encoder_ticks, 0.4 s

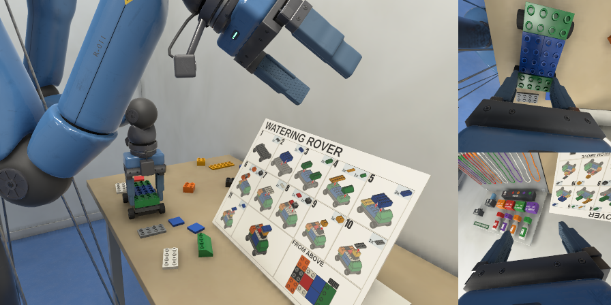R joints 4 11 141 0 -97 -32, 551 -249 410, 81 -6 -58, -25 86 -44, 94. L joints -22 -28 123 0 -95 -45, 249 148 54, 0 0 -100, 92 40 0, 62. Torso joints 741. Base. Camera 432 -645 449, 4 95 -32, 100 -3 3
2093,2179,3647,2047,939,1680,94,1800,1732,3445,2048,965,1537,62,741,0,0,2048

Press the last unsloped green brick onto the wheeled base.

2091,2181,3644,2045,939,1681,94,1801,1734,3420,2049,988,1535,53,741,0,0,2048
